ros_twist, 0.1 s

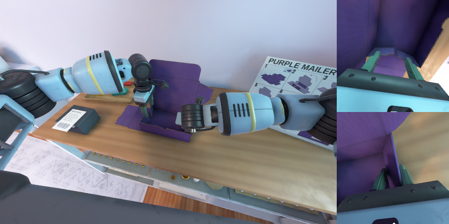R 537 -48 30, 52 -7 -85, -13 -99 0, 36. L 564 155 79, 2 -1 -100, -99 12 -2, 69. Base. Head 8 48. Camera 204 10 471, 66 9 -74, 13 -99 0

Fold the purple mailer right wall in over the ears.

right_twist: {linear: {x: -0.008, y: -0.035, z: -0.002}, angular: {x: 0.04, y: -0.02, z: -0.06}}
right_gripper: {position: 0.026}
left_twist: {linear: {x: 0.000, y: 0.000, z: 0.000}, angular: {x: 0.00, y: 0.00, z: 0.00}}
left_gripper: {position: 0.071}
cmd_vel: {linear: {x: 0.000, y: 0.002}, angular: {z: 0.01}}
head: {pan: 0.00, tilt: 0.00}
